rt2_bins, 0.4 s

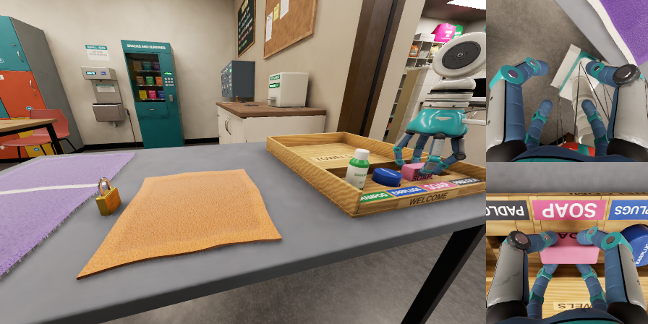R 253 -572 53, -1 0 -100, 89 46 -1, 36, tips 0 -24 123, 25 0 123, 0 25 123, -25 0 123. L 366 320 170, 0 0 -100, 95 -31 0, 60, tips 0 37 123, 37 0 123, 0 -36 123, -37 0 123. Base. Camera 157 -48 204, 80 -48 -37, -52 -86 0

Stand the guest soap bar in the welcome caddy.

0 129 130 155 128 128 128 154 128 121 128 135 128 128 128 135 128 121 128 128 128 128 128 128 128 128 134 128 128 128 128 128 128 128 128 128 128 128 128 128 128 128
